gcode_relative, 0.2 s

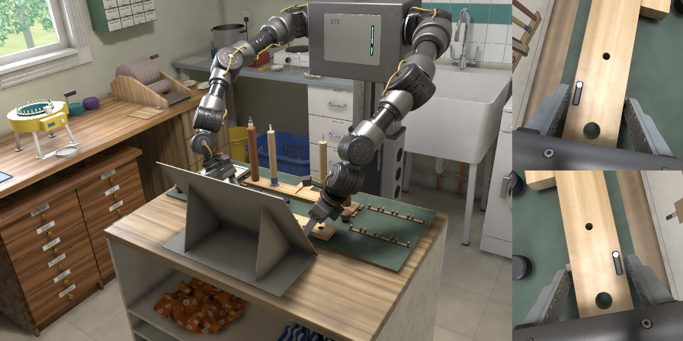R 670 -149 38, 0 50 -87, 100 2 1, 66. L 666 147 37, 1 -50 -87, -100 -1 0, 64. Base. Camera 1664 754 826, -69 -56 -46, -59 80 -8

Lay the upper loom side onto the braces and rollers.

T1 G91 G1 X0.2 Y0.0 Z-0.3 A0.0 B0.0 C0.0 S25.6
T2 G91 G1 X0.1 Y0.0 Z0.8 A0.0 B0.0 C0.0 S24.2
